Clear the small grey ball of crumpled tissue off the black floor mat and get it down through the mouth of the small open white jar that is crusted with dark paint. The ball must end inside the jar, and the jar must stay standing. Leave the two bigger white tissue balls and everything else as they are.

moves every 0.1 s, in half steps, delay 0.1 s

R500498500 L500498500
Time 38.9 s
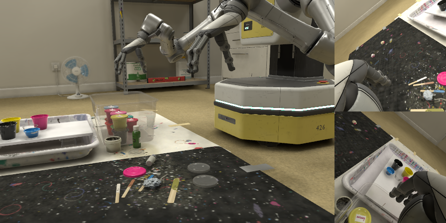C512 R458521562500600500407500464104t509490633i525612635m507613635r489613631e507500651 L529514444500600500593500536104t509510633i525388635m506387635r489387631e626510445

hold
Lr499511501
Lr499545493
R502498501 Li501500500r500562468
Lr501551444
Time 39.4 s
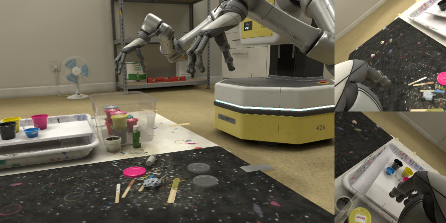C512 R459521561500600500407500463104t509490633i525612635m507613635r489613631e507500651 L529514444500600500593500536104t509510633i525388635m506387635r487435620e626510445

Lr502522452
hold
Lr500499492
Lt500498501i500501500
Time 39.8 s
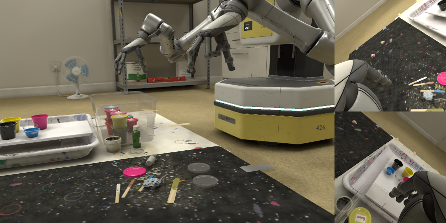C512 R459521562500600500407500463104t509490633i525612635m507613635r489613631e507500651 L529514444500600500593500536104t509510633i526388635m506387635r489457573e626510445

L495504502500496500500t501494501i500504501m500504500
L486514502500488500500t501491501i500507501m500507500
L474528503500478500500t502490500i500509500m500510500
L465540503500470500500i500510500m500510500
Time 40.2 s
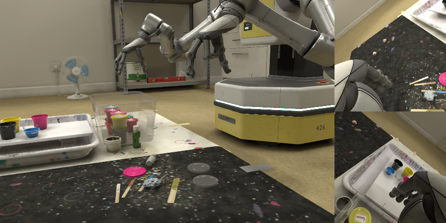C512 R459521562500600500407500464104t509490633i525612635m507613635r489613631e507500651 L526517444500600501590500544089t510501635i526396636m506395635r489456571e623512447

L462546501498464499500i500510499m500510500
L459546502497464501500t500498499i500510500m500510500
L459546502499464502500t501494500i500504500m500510500
L459546502499464502500t501491500i500504500m500505500
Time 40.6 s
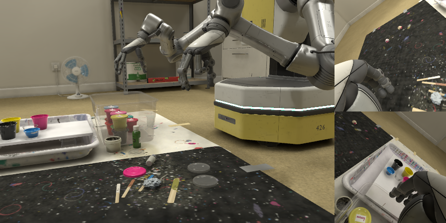C512 R459521561500600500407500463104t509490633i525612635m507613635r489613631e507500651 L518526444500600500577500563073t511497634i526407635m506406635r489456571e616517453

L459546502498464499500t500499500i500501500m501500500
L457546501498464499500t500491500i500507500m500505499r500500499
L457546501499464502500t500499500i500502500m500502500r501500500
L459546502499464502500t501496500i500502500
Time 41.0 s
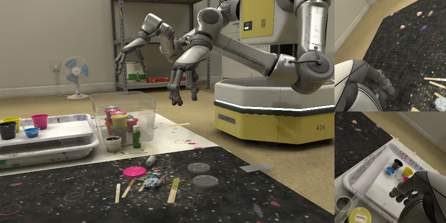C512 R459521562500600500407500464104t509490633i525612635m507613635r489613631e507500651 L508538444500600501555499583059t512487634i526413636m507413635r489456571e603522463

L460546500497464501500t500490499i500505499m500504499r500500499
L460546500497464501500t500498500i500500499m501500500r500500501
L460546500500464500500i500498500m500499500r500500501
L459546502500464500500
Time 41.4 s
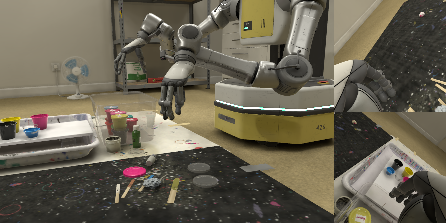C512 R459521562500600500407500464104t509490633i525612635m507613635r489613631e507500651 L499548444500600500531499595055t513484634i526413635m507413635r490456571e592523471

L461544503499466502500
L463540502497470501500t500501500
L471532499497474501500e455484522
L478524500499480502500
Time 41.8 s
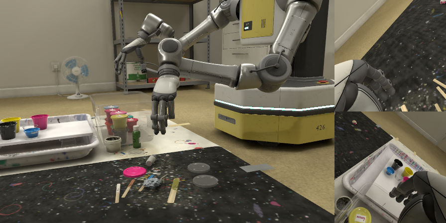C512 R459521562500600500407500464104t509490633i525612635m507613635r489613631e507499651 L492557444500600500509500600058t513486634i526412635m507412635r490456572e581521478

L487514500499488502500
L494504499500494500500
hold
hold
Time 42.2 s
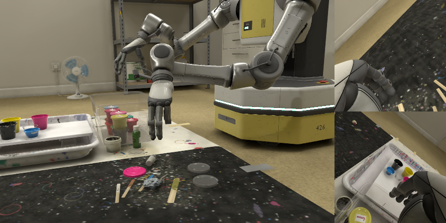C512 R459521562500600500407500463104t509490633i525612635m507613635r489613631e507499651 L490559444500600500503500600058t513486634i526412635m507412635r490456572e578519480

hold
hold
hold
L502496501
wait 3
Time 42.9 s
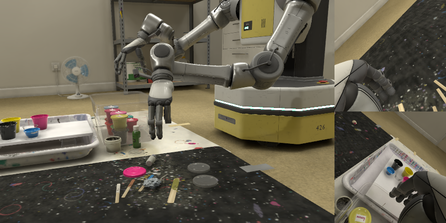C512 R459521562500600500407500463104t509490633i525612635m507613635r489613631e507499651 L490558444500600500503500600058t513486634i526412635m507412635r490456572e578519480

R500504500e500506500 L500504500e498506499
R500516500e500520500 L500516500e498518499
R500532500e501536498 L500532500e500534500
R502544501e503546499 L500544500e499542502
R502554501e504550500 L500554500e501546503
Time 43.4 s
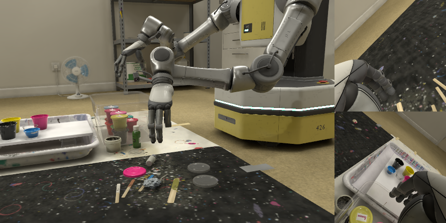C512 R458525562500600500407500463104t509490633i525612635m507613635r489613631e507503651 L490562444500600500503500600058t513486634i526412635m507412635r490456572e578523480

R500550500e503548499 L500550500e501546503
R500544500e501544498 L500542500e499544502
R500538500e500542500 L500538500e499542502
R500538500e500542500 L500538500e500542500
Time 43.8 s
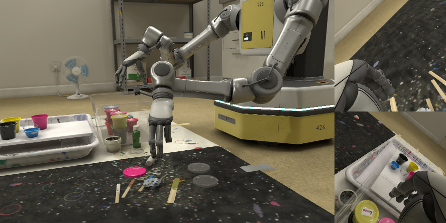C512 R459536562500600500407500463104t509490633i525612635m507613635r489613631e508513651 L490573444500600500503500600058t513486634i526412635m507412635r490456572e578533480

R500534500e498542499 L502534501e500542500
R502524501e496534498 L502524501e499538497
L500510500
hold
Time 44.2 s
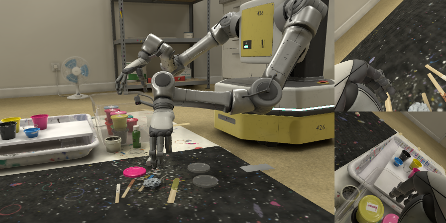C512 R459544562500600500407500464104t509490633i525612635m507613635r489613631e507522651 L490581444500600500503500600058t513486634i526412635m507412635r490456572e578541480

hold
R500502500
hold
L497502501t500499500
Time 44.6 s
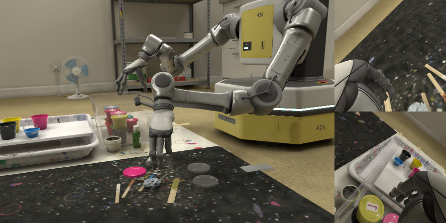C512 R459544562500600500407500464104t509490633i525612635m507613635r489613631e507522651 L490581444500600500503500600058t513486634i526412635m507412635r490456572e578542479

L485514499t500495500i500502500m500502500r500500499
L473530496t500499500i500501500m500501500
L473546496i500501500
L480552499
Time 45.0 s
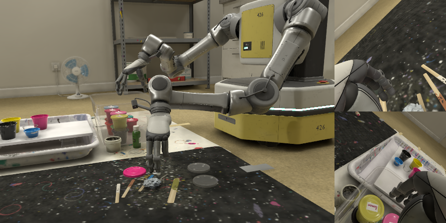C512 R459544562500600500407500464104t509490633i525612635m507613635r489613631e507522651 L487584444500600500503500600054t513483634i526413635m507413635r490456571e575540481

L489550499r500500501
L497542501
L500530500
L500518500
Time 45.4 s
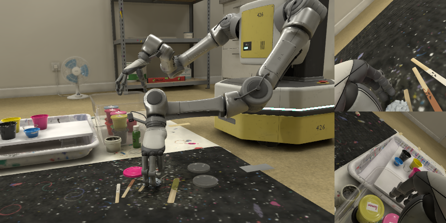C512 R459544562500600500407500463104t509490633i525612635m507613635r489613631e507522651 L484596443501600500503500600056t513485634i526413635m507413635r490456572e572540484

L500508500
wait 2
Lt500498500i500502500m500502500
L501498498t501495500i500505500m500504500
Lm500504500
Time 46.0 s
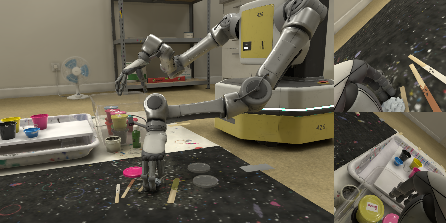C512 R459544562500600500407500463104t509490633i525612635m507613635r489613631e507522651 L484597443500600500503500600054t513485634i526414635m507414635r490456572e572540484

Li500505500m500504500
Lt501496500i500505500m500504500
L502498501t501496500i500505500m500504500
Lt501496500i500505500m500504500
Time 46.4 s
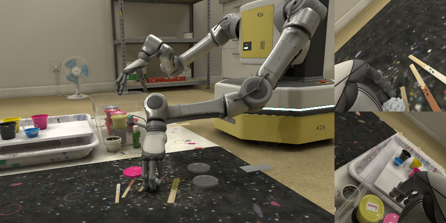C512 R459544562500600500407500464104t509490633i525612635m507613635r489613631e507522651 L484597443500600500503500600045t513481634i526420635m507419635r490456572e572540484

L500498500t500501500i500505500m500499500
L500494500t500498500i500501500m501500500
L498478504501504503500r500500498
L497458510504508506500t500497500i500499500m500502500
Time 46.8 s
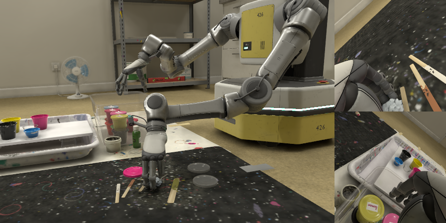C512 R459544562500600500407500463104t509490633i525612635m507613635r489613631e507522651 L484597443500600500503500600041t514479634i526425635m507420635r490456572e572540484

L492438521504514509500t500497500r500500498
L486424533504516509500t501497500i500503500m499502500r500500501
L480428548506518510500t501495500i500505500m500504500e505502494
L477442560508520511500t501495500i500505500m500504500
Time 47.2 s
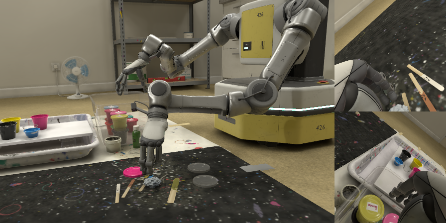C512 R459544562500600500407500463104t509490633i525612635m507613635r489613631e507522651 L481583449494600503513498599035t514475634i526426635m507423635r490456570e576542482

L477462555509524513500t501495500i500505500m500504500
L478476549511528514500t501495500i500505500m500504500
L478486554510530516500t501496500i500505500m500504500
L473490563512532517500t501496500i500505500m500505500
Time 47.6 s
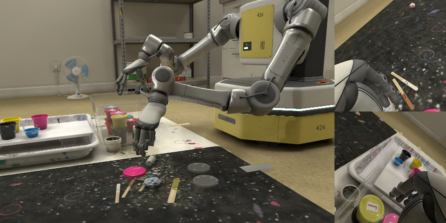C512 R459544562500600500407500463104t509490633i525612635m507613635r489613631e507522651 L476576461486598511532494595022t515469634i526432636m507428635r490456571e579544483

L470494574512532517500t501496500i500505500m500505500
L464494581511530519500t501496500i500505500m500505500e505510512
L463496582511530519500t501496500i500506500m500505500
L464498581511532519500t501496500i500506500m500505500
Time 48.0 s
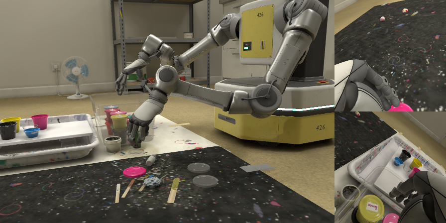C512 R459544562500600500407500463104t509490633i525612635m507613635r489613631e507522651 L469575477477595523553492584011t516464634i526439636m507435635r490456571e580546485

L463498582512532517500t501496500i500506500m500505500
L463496582512530517500t501496500m500505500
L463494582511530519500t501496500m500505500e492494498
L464496581511530519500t501496500m500505500e490486484
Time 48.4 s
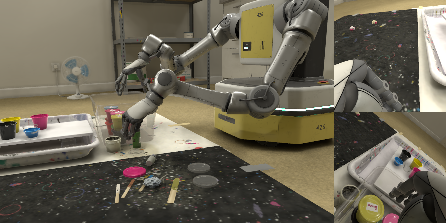C512 R459544562500600500407500463104t509490633i525612635m507613635r489613631e507522651 L462574493473590534570494571001t517460634i526445636m507440635r490456571e579547488

L466498573510528516500t501496500e487488491
L470498565509524513500t500498499i499501499m500501499e484492505
L476498553507520513500t500498499r500500499
L480496539506516510500r500500498
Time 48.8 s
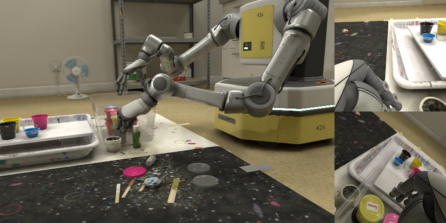C512 R459544562500600500407500463104t509490633i525612635m507613635r489613631e507522651 L455574510472585545583498556000t517456634i526445636m507445635r490456571e577545487

L489498521
hold
Lr500500499
hold
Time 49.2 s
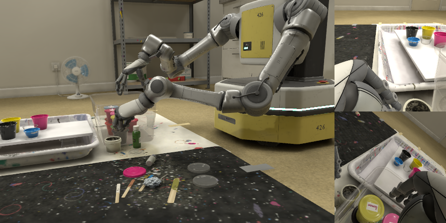C512 R459544562500600500407500463104t509490633i525612635m507613635r489613631e507522651 L452573515472582550587500549000t517456634i525445635m507444634r490456569e575544488

L502498496t500499500
L510498485499494497500t499506501i501493501m500493502
L518496469495486493500t497520501i502478502m500478502r500500502
L529496452492480489500t495528500i501474501m500475501r500500503
L537496440489476486500t496523499i500476499m500482499
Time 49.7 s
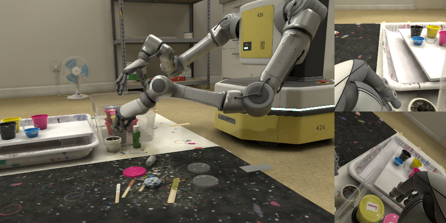C512 R459544562500600500407500463104t509490633i525612635m507613635r489613631e507522651 L454573512471584547584499554012t516464635i527436637m507435636r490456569e577545488

L540498433488472483500i499487498m500487499
L538496432489472481500i499494499
L538496432489472481500e504496482
L538496432487472482500e503494481
